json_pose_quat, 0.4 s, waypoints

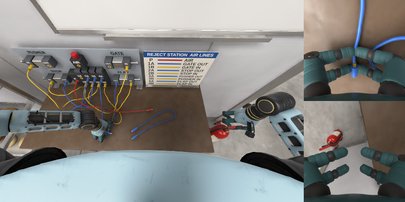R 288 -387 131, 0 0 -100, 29 96 0, 20, tips 19 -18 109, 19 18 109, -19 18 109, -19 -18 109. L 266 280 -9, -1 0 -100, 95 -31 -1, 0, tips 19 7 107, 19 -6 107, -19 -11 107, -19 12 107. Base. Head 1 62. Camera 116 0 676, 47 1 -88, 2 -100 0
{"right": {"position": [0.288, -0.387, 0.131], "rotation": [0.000, -0.147, -0.989, -0.001], "gripper": 0.020, "thumb": [0.019, -0.018, 0.109], "index": [0.019, 0.018, 0.109], "middle": [-0.019, 0.018, 0.109], "ring": [-0.019, -0.018, 0.109]}, "left": {"position": [0.266, 0.280, -0.009], "rotation": [0.002, -0.809, -0.588, 0.002], "gripper": 0.000, "thumb": [0.019, 0.007, 0.107], "index": [0.019, -0.006, 0.107], "middle": [-0.019, -0.011, 0.107], "ring": [-0.019, 0.012, 0.107]}, "base": [0.000, 0.000, 0.000], "head": [0.022, 1.079]}

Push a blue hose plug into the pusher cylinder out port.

{"right": {"position": [0.288, -0.386, 0.131]}, "left": {"position": [0.282, 0.305, 0.066], "rotation": [0.001, -0.787, -0.617, 0.002], "thumb": [0.019, -0.003, 0.099], "index": [0.019, 0.009, 0.093], "middle": [-0.019, 0.005, 0.094], "ring": [-0.019, -0.005, 0.094]}}
